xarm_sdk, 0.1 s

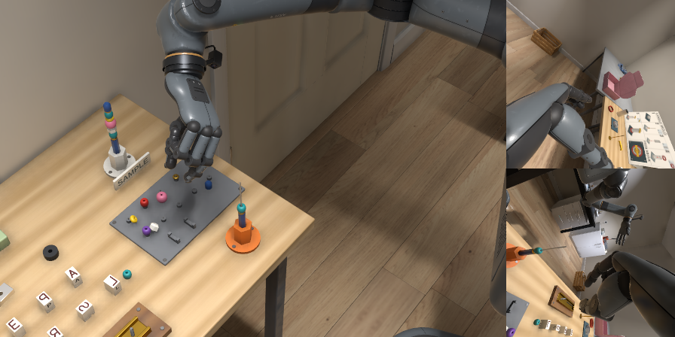R 601 50 199, 25 60 -76, -81 56 18, 11, tips 17 27 124, 25 66 125, 6 44 75, -13 40 67. L 239 505 344, 95 -18 -26, -7 -92 39, 96, tips 17 13 122, 29 -106 123, 6 -107 125, -18 -107 121. Base. Camera 274 724 1099, 19 -60 -77, -95 -30 0
right.set_servo_cartesian([600.8, 49.8, 198.6, 166.5, 38.9, -133.2])
right.set_gripper_position(97)
right.move_thumb(16.9, 27.2, 123.9)
right.move_index(25.2, 65.5, 125.0)
right.move_middle(5.6, 43.8, 75.2)
right.move_ring(-13.1, 40.2, 67.0)
left.set_servo_cartesian([238.8, 504.8, 344.2, 123.7, -62.2, 48.6])
left.set_gripper_position(850)
left.move_thumb(16.8, 12.6, 122.0)
left.move_index(29.1, -106.0, 123.5)
left.move_middle(5.6, -106.9, 124.6)
left.move_ring(-18.0, -107.0, 121.0)
base.move(0.0, 0.0, 0.0)

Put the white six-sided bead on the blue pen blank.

right.set_servo_cartesian([606.4, 49.3, 194.4, 166.1, 38.6, -133.4])
right.set_gripper_position(96)
right.move_thumb(17.0, 27.4, 123.3)
right.move_index(25.8, 65.6, 125.1)
right.move_middle(5.6, 43.8, 75.3)
right.move_ring(-13.1, 40.2, 66.4)
left.set_servo_cartesian([245.6, 504.6, 342.5, 124.4, -62.0, 48.0])
base.move(33.9, 0.0, 0.0)
